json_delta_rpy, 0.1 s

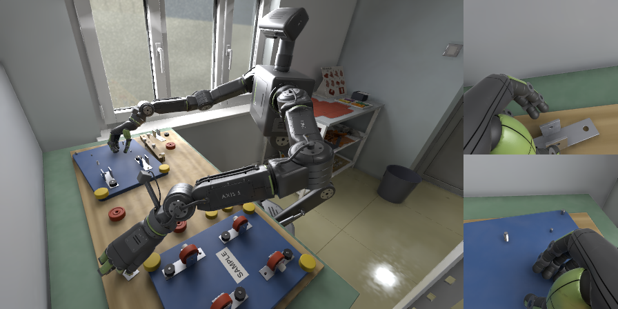R 708 9 49, 3 49 -87, 100 -1 2, 27, tips 15 26 125, 21 67 125, 4 68 125, -13 68 121, -28 70 109. L 544 546 72, 32 -32 -89, -72 -70 0, 42, tips 15 -18 124, 23 -76 126, 6 -75 125, -10 -40 66, -21 -39 59. Base. Camera 364 882 565, -16 -84 -52, -99 14 8

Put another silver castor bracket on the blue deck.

{"left": {"position": {"x": 1.6, "y": -1.7, "z": -7.8}}}
